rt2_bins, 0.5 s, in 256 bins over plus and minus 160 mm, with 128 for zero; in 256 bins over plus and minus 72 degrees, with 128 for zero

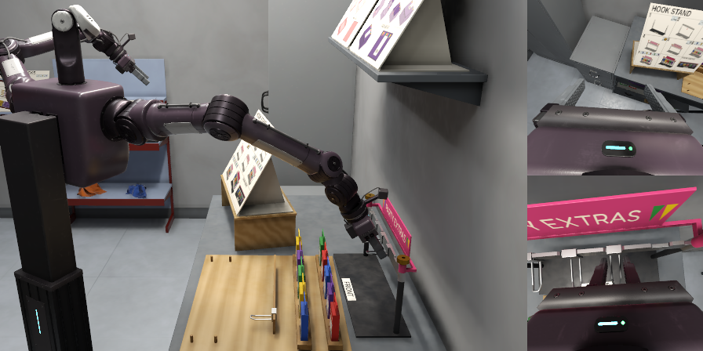R 296 -850 173, 26 -47 -84, -86 -50 1, 28. L 587 220 510, 48 -50 -72, -72 -69 0, 110. Base. Camera -929 -1208 827, 81 48 -33, 51 -86 0

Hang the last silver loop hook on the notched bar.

0 94 167 156 128 128 128 171 128 128 128 128 128 128 0 128 128 128
